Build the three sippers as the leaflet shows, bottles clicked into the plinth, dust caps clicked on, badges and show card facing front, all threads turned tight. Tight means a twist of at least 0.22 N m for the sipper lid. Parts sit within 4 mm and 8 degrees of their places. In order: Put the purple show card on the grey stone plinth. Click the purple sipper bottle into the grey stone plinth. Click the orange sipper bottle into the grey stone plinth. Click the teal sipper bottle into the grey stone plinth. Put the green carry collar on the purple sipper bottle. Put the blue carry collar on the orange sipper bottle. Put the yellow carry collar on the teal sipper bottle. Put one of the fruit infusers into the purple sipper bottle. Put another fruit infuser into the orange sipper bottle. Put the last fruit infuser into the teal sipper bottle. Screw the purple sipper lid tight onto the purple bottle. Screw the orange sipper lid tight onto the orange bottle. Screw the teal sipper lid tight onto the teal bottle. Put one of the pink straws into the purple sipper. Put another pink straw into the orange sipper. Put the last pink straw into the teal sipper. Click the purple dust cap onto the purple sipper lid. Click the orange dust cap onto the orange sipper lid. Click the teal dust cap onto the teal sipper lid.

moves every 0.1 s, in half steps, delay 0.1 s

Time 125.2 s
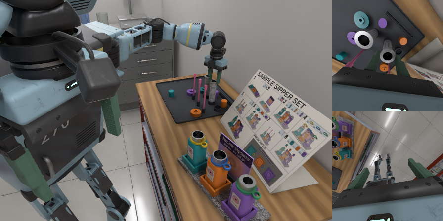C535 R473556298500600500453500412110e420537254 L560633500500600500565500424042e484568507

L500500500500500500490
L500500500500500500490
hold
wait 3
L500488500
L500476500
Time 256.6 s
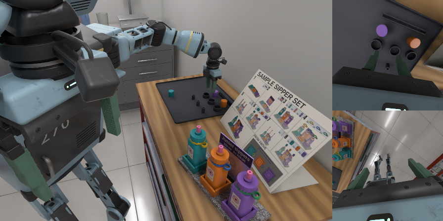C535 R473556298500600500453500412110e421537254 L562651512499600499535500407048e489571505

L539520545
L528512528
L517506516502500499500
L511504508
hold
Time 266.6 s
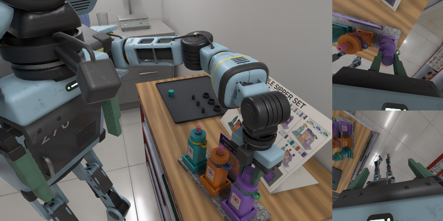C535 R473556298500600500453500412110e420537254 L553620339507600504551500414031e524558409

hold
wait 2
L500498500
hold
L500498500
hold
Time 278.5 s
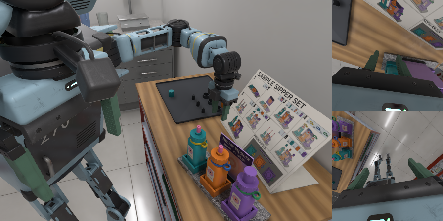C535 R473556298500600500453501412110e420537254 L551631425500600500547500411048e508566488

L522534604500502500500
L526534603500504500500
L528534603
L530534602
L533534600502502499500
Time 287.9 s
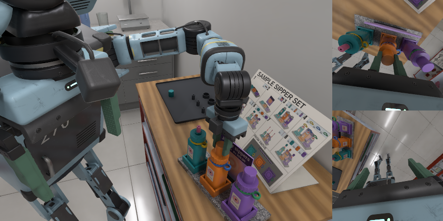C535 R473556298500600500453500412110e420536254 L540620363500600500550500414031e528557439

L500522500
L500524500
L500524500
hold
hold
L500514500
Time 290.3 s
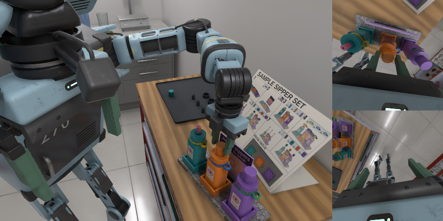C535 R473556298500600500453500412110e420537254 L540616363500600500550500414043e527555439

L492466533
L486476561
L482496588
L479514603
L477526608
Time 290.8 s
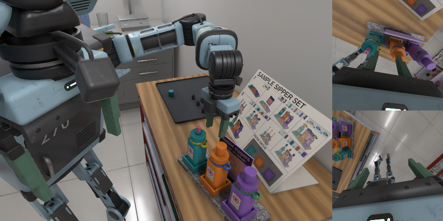C535 R473556298500600500453501412110e421537254 L536612381500600500550500414048e524554457

L476530607e463518602
L476532607
L476532607
L475534609
L476532607
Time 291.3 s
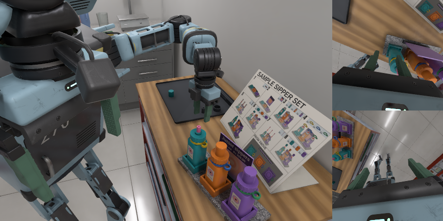C535 R473556298500600501453501412110e420537254 L529621410500600500550500414048e511561485

L476532607
L476532607
L476532607
L476532607502500499500
L478530606e394528561
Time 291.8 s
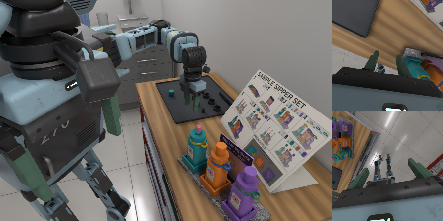C535 R473556298500600500453501412110e420537254 L522630441500600500550500413048e487569506

L476530607e390530552
L478532606e389526541
L478530606e394516530
L477534608e400516520
L479530608
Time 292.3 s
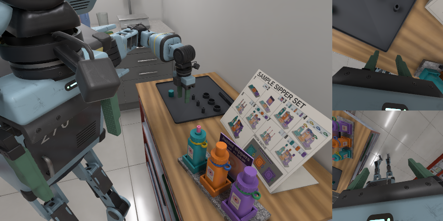C535 R473556298500600500453501412110e420537254 L517637467500600500550500413048e458575516

L476532607
L476530607e420504503
L476532607e428508499
L478532606
L477532608
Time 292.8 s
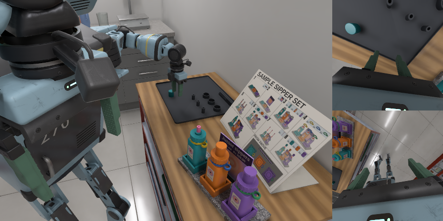C535 R473556298500600500453501412110e421537254 L510646496499600500550500413048e438577516

L478530606
L479526594e473506496
L482522579
L487518558
L491512540502500499500
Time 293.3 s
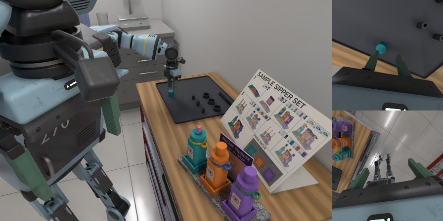C535 R473556298500600500453500412110e420537254 L505653520499600500550500413048e431577516

L496506522
L497504513
hold
hold
hold
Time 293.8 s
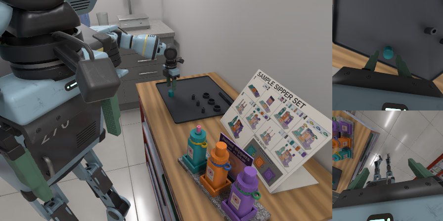C535 R473556298500600500453500412110e420537254 L504654522500600500550500413048e431577516

hold
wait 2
L498510496
L495520496500498500500
L497532495
L499538498e504518498
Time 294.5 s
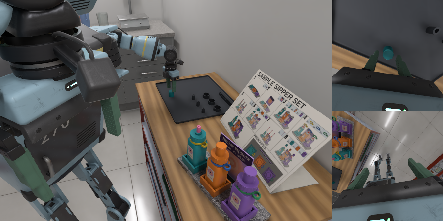C535 R473556298500600500453500412110e420537254 L504659521500600500551501414048e431578516

L500532500
L500522500
L500514500
L500508500
hold
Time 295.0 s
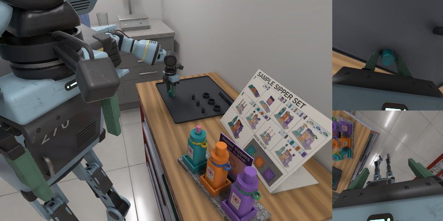C535 R473556298500600500453500412110e420537254 L504663521500600500551500414048e432581515

hold
L500500500500500500460
L500500500500500500460
L500500500500500500460
hold
hold
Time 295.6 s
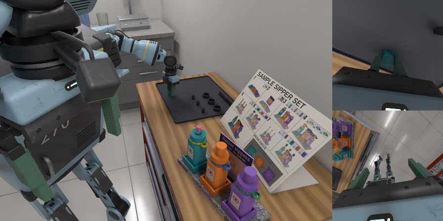C535 R473556298500600500453500412110e420537254 L504663521500600500551500414031e432581515

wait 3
L500488500
L499474498
L501462484
L505454466
L509450439e498492501
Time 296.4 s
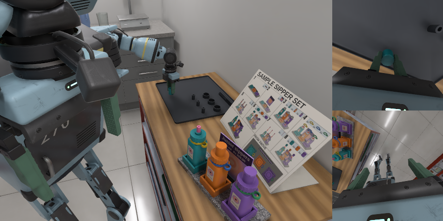C535 R473556298500600500453500412110e420537254 L504656518500600501551500414031e431577516

L515452416e505496502
L518458403e518494504
L516464400e530494505
L515464398e534498505
L515464398e545502504
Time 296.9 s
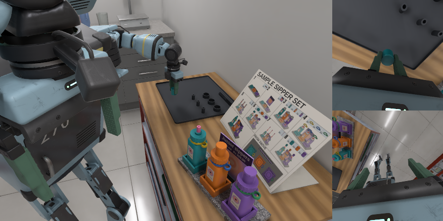C535 R473556298500600500453500412110e420537254 L508644490500600501551501414031e436576516

L518464399
L518464399498500501500
L517464397
L518464399e583496496
L516464400e594498486
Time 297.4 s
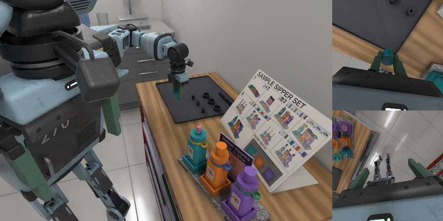C535 R473556298500600500453500412110e420537254 L513634463500600501551500414031e455575516

L516464400
L517464397498502501500
L517462397
L515464398
L516464400
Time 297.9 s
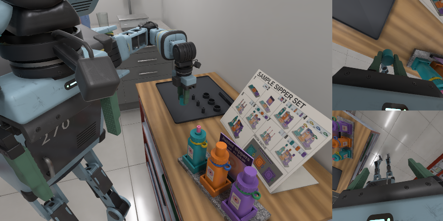C535 R473556298500600500453500412110e421537254 L518624436500600500550500414031e484570508

L518462399e602466436
L518462399e598460423
L518464399
L516466400
L516464400
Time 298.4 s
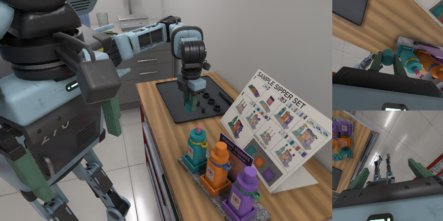C535 R473556298500600500453500412110e421537254 L522615412500600501551500414031e509561487

L515466402
L513476412
L513486424e534476431
L508496446
L507500465
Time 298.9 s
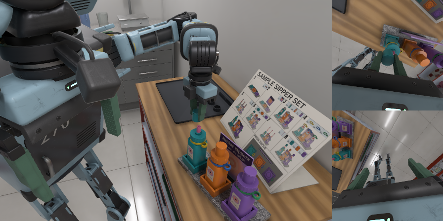C535 R473556298500600500453500412110e420536254 L525610389500600500550500414031e520554467

L503504480
L503502489
L502500495
L499500498
hold
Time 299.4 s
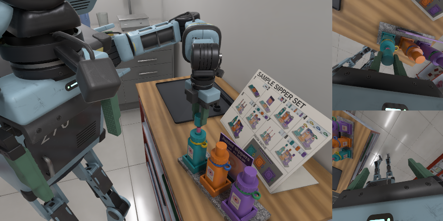C535 R473556298500600500453500412110e420537254 L526610387500600500550500414031e522554464

hold
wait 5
L500510500
L501522502
L501532502
L503532501
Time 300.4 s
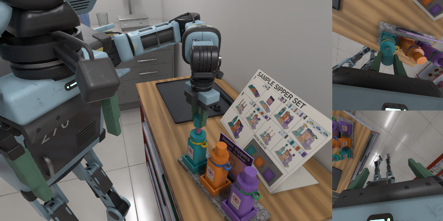C535 R473556298500600500453500412110e420537254 L526613387500600500550500414031e522556464

L500528500
L500520500
L500514500
L500508500
L500508500
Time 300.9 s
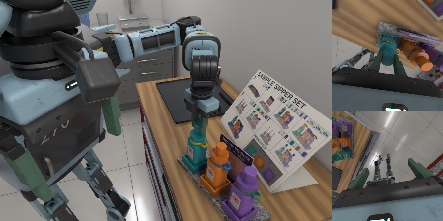C535 R473556298500600500453500412110e420536254 L526619387500600500550500414031e522558464

L500508500501500502500
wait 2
L500506500
L500504500
hold
L499504498
L498504496
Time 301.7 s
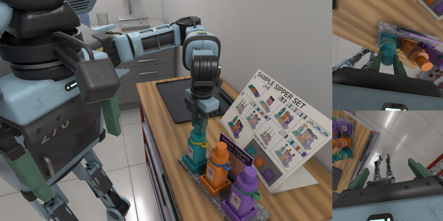C535 R473556298500600500453500412110e420537254 L526619387500600500550500414031e522558464

hold
L499500498
hold
L500502500
L501502502
L501502502
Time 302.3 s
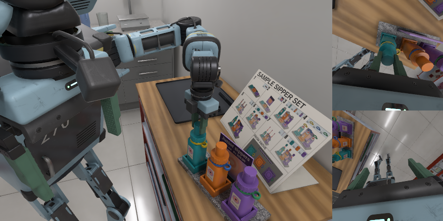C535 R473556298500600500453500412110e420537254 L526619387500600500550500414031e522558464

hold
hold
L500506500
L500514500
L500516500
L500520500
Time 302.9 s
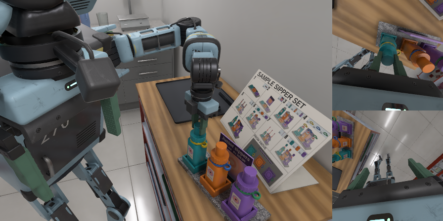C535 R473556298500600500453500412110e420536254 L526620387500600500550500414031e522559464

L500522500
L500522500
hold
hold
L500512500
L500502500
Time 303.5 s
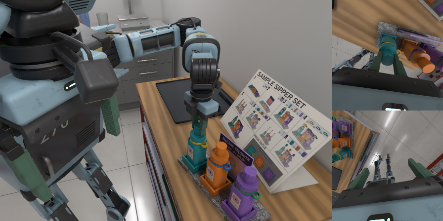C535 R473556298500600500453500412110e420537254 L526621387500600500550500414031e523559463

L500498500e498492505
L500496500
hold
hold
hold
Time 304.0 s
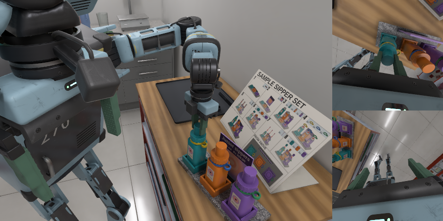C535 R473555298500600500453500412110e420537254 L526621387500600500550500414031e522558463

hold
L500498500
L500500500498500501512
hold
hold
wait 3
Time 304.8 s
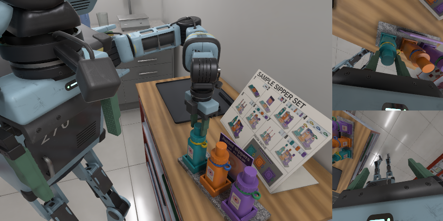C535 R473556298500600500453500412110e420537254 L526620387500600500550500414043e522558464

L500490500
L500476500
L497464499
L492460497
L475456486
L454456472
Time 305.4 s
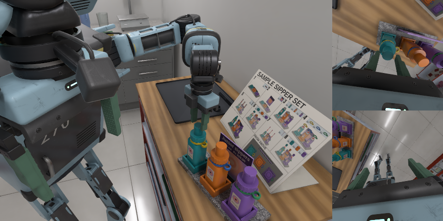C535 R473556298500600500453500412110e420537254 L524611386500600499550500414043e522554463

L429462458
L413474448e511466438
L415484449
L427488459501500502500
L446492469
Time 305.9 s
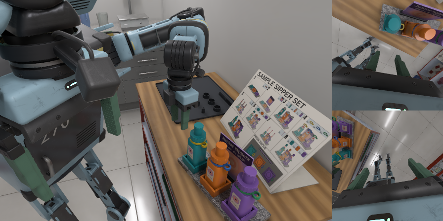C535 R473556298500600500453500412110e420537254 L504604374500600500550500414043e525547448

L464492478
L480496488
L488498495500500500500
hold
L499500498
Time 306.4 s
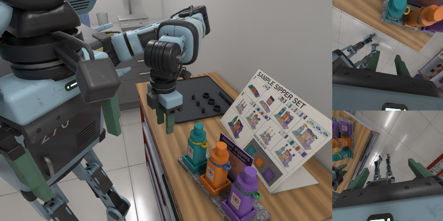C535 R473556298500600500453500412110e420537254 L498603371500600500551500414043e525545443

hold
hold
hold
hold
hold
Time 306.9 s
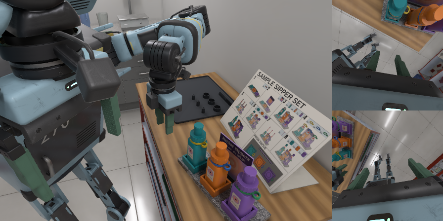C535 R473556298500600500453500412110e420537254 L498603370500600500551500414043e525545442

hold
hold
hold
hold
hold
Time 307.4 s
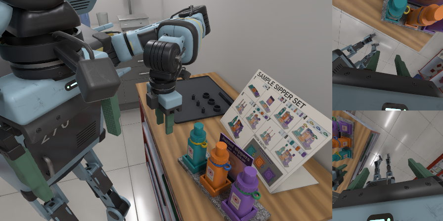C535 R473556298500600500453500412110e420537254 L498603370500600500551500414043e525545443

done
